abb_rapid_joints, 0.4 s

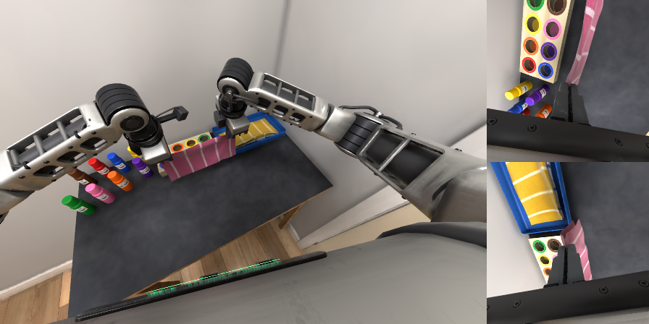R joints 58 21 -62 98 -131 97 -43, 484 -49 941, 27 8 -96, -92 -26 -28, 2. L joints 57 37 -64 117 52 -101 -8, 431 141 942, 28 5 -96, -93 -26 -28, 2. Torso joints 451. Base. Head -12 55. Camera 111 -15 1313, 56 -12 -82, -21 -98 0
T_ROB_R: MoveAbsJ [58.2,20.7,-61.9,98.2,-130.9,96.6,-42.7], vmax, fine, tool0;
T_ROB_R: g_MoveTo 2.2;
T_ROB_L: MoveAbsJ [56.5,37.4,-63.7,116.7,51.7,-101.5,-8.4], vmax, fine, tool0;
T_ROB_L: g_MoveTo 2.5;
Set_torso [451.0];
Set_base [0.0,0.0,0.0];
Set_head [-11.9,55.0];

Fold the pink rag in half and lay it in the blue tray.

T_ROB_R: MoveAbsJ [60.2,20.7,-61.8,91.4,-132.9,90.5,-47.4], vmax, fine, tool0;
T_ROB_R: g_MoveTo 0.0;
T_ROB_L: MoveAbsJ [58.9,34.0,-64.4,108.5,47.8,-97.0,-13.3], vmax, fine, tool0;
T_ROB_L: g_MoveTo 5.0;
Set_head [-12.0,55.0];
